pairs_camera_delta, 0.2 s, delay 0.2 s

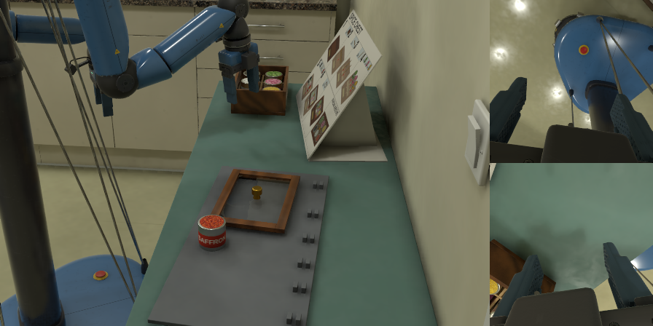R -5 -179 1599, 10 85 52, -70 43 -56, 68. L -420 -171 1875, 0 89 46, 40 42 -81, 94. Base. Camera 1542, 1 -89 -46

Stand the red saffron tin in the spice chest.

R: position x=-10 y=+48 z=-92 rotation rx=-2.5 ry=-1.0 rz=-2.3 | L: position x=+0 y=+0 z=+0 | base forward=+0 left=+0 turn_left=+0.0
